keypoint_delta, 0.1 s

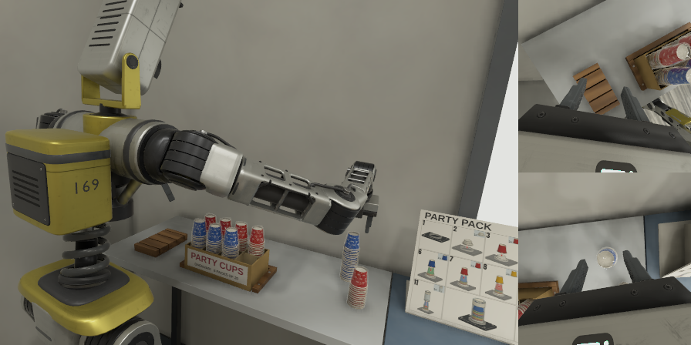R 330 369 952, 13 92 38, 95 0 -32, 65. L -302 357 1117, 38 91 16, 40 0 -92, 63. Base. Camera 555, 2 22 98, 100 -7 0

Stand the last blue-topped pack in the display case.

R500527501506500499497500500 L500500500 B500500500
